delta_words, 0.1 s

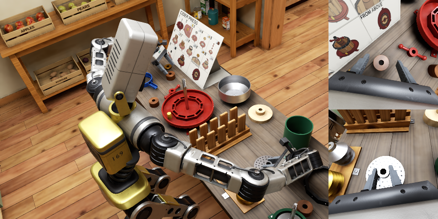R 257 1109 760, -54 69 47, 66 1 75, 31. L -141 1066 1432, 51 82 -25, -44 0 -90, 76. Base. Camera 1139, -11 69 71, 99 16 0

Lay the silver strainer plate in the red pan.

R left 6 up 41 away 8 tipaway 0 close 30 L left 1
